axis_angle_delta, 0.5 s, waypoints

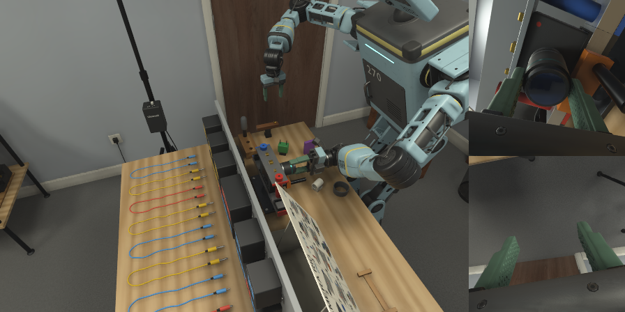R 426 -344 124, 0 0 -100, 100 7 0, 69. L 522 139 114, 100 0 0, 0 -13 -99, 51. Base. Camera 857 885 937, -12 -73 -68, -97 24 -9

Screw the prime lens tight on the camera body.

right position: 0.0 0.0 0.0
left position: 0.1 0.0 0.1; rotation: -1.00 -0.01 -0.01 30.4; gripper: 6.1
base: 0.0 0.0 0.0
